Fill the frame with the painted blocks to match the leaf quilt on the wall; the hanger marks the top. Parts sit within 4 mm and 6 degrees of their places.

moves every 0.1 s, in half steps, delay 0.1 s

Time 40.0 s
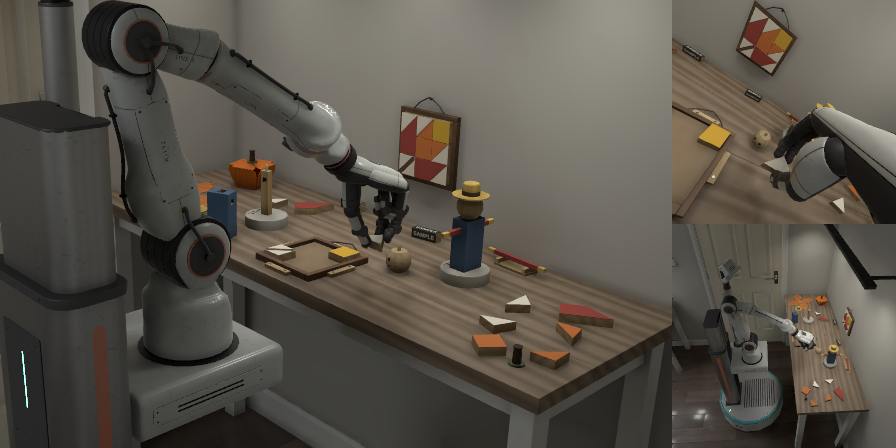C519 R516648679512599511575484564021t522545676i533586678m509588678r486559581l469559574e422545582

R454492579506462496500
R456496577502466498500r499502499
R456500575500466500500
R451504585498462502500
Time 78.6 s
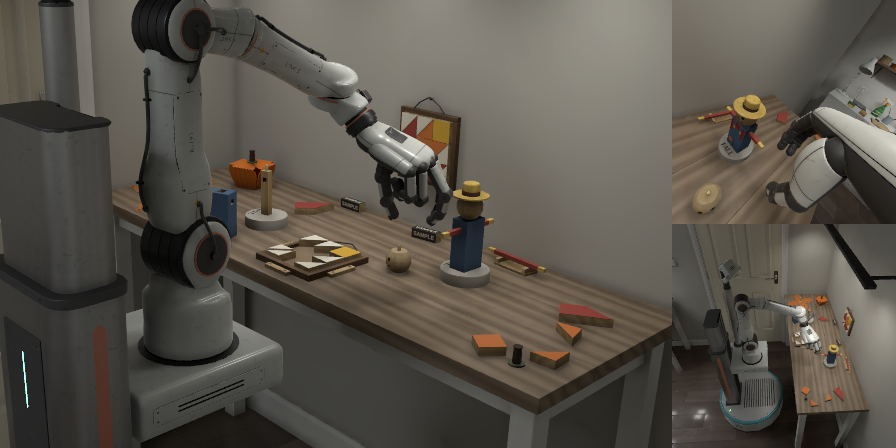C519 R542635668514598511594490469062t521525676i533608678m509608678r486557594l470555585e435542594

R584500467489446489500
R576500470492452492500
R565500474494460492500
R555500477494468492500
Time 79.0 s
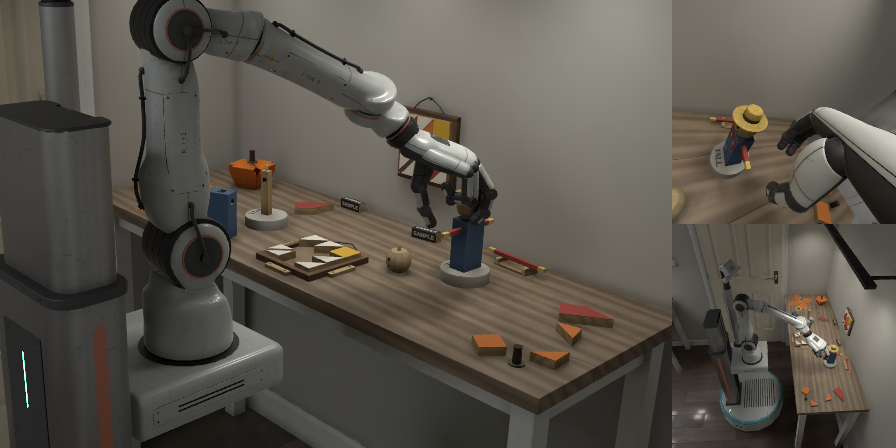C519 R560635661515598509598484508062t521525676i533608678m509608678r486557594l470555585e437541597

R545500481494474494500
R539500484496478496500
R535502484496480498500
R533502484496480498500
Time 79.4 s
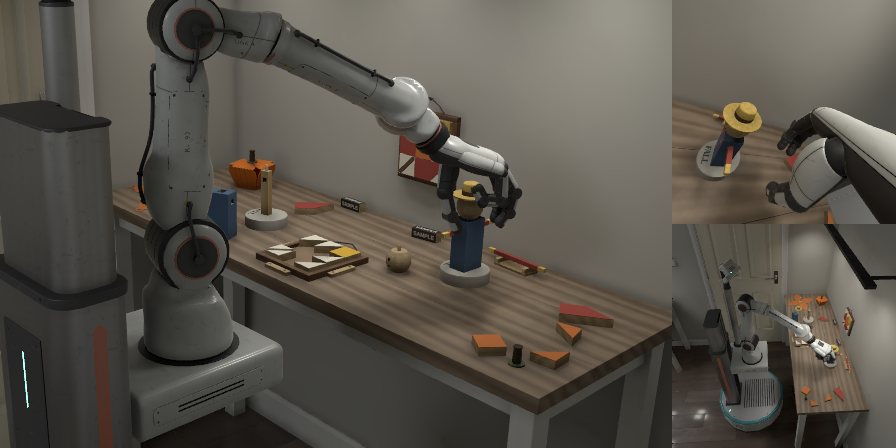C519 R569635658516598507594483529062t521525676i533608678m509608678r486557594l470555585e442542600

R533504486496480498500
R533504486496480498500
R535504486496478498500
R539506484496474500500
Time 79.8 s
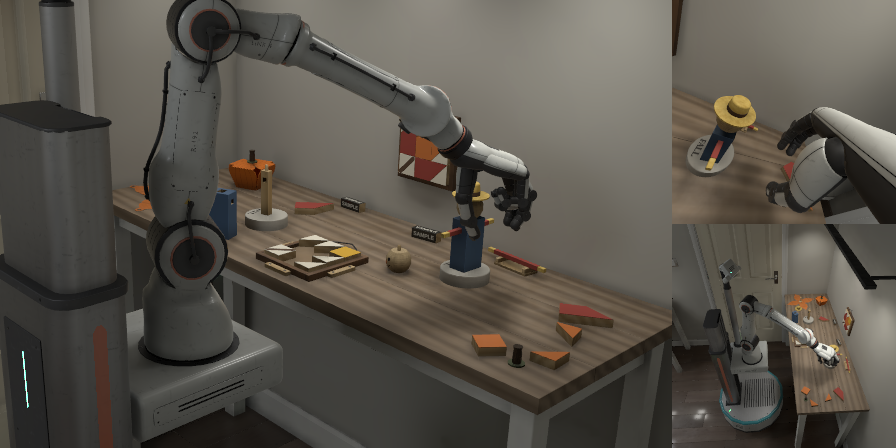C519 R576636655515599506588484544062t521525676i533608678m509608678r486557594l470555585e450542602

R547510481494470500500
R555512479494466500500
R563516476494460502500
R573522474492452504500
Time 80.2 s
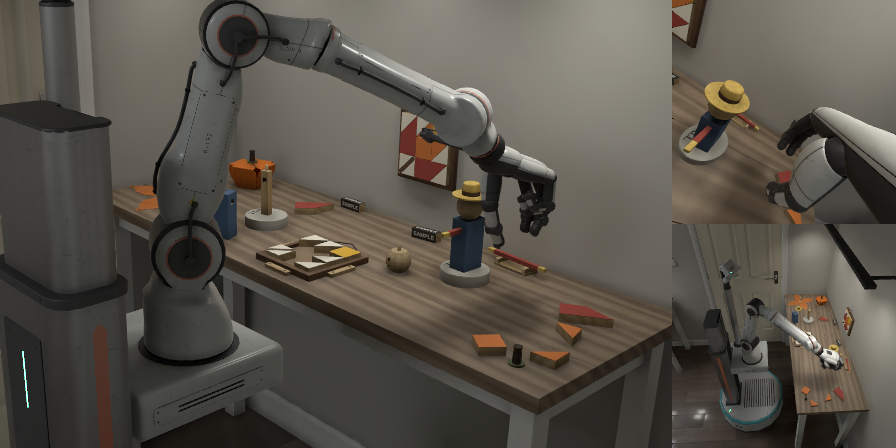C519 R587638651513599505575487564062t521525676i533608678m509608678r486557594l470555585e465546603

R579530472492450504500
R575536472492454506500
R569540474494456506500
R561548477496460508500
